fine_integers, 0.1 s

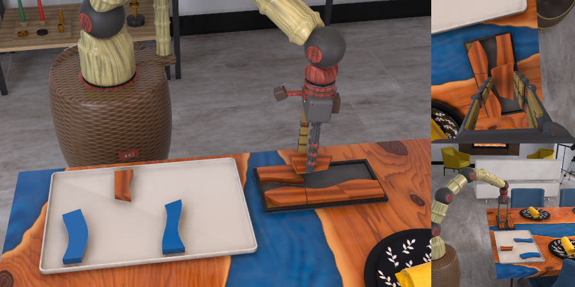R 660 328 865, 0 0 -100, -92 39 0, 52. Base. Camera 1505 -245 1678, -73 30 -62, 37 93 1
65951,32817,86524,17320,-26193,39,5200,0,0,0

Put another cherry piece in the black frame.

65526,34505,85825,18689,-25298,-21,4035,1,-7,1
